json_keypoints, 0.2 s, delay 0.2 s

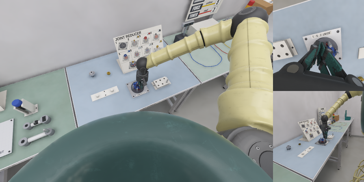R 606 -158 72, 0 0 -100, 30 95 0, 4. Base. Head -12 60. Camera 116 -15 852, 50 -10 -86, -21 -98 0
{"arm": {"points": [606.0, -157.6, 192.1, 602.2, -169.1, 72.1, 609.2, -146.6, 72.0]}, "base": [0.0, 0.0, 0.000], "head": [-0.207, 1.039]}

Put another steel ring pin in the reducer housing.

{"arm": {"points": [605.7, -158.2, 185.6, 602.4, -168.0, 65.6, 608.4, -148.9, 65.5]}}
